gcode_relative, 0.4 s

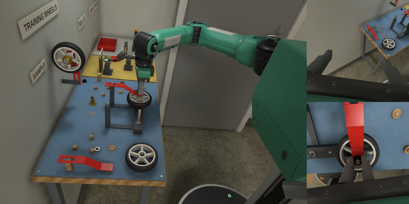R 520 -321 924, 1 0 -100, 11 -99 0, 16. L 378 316 1208, 70 -39 -59, -59 -79 -18, 110. Base. Camera 552 392 1413, -11 -79 -61, -99 4 13

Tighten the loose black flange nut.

T1 G91 G1 X0.1 Y-0.3 Z-0.2 A0.3 B0.4 C-49.9 S0.0
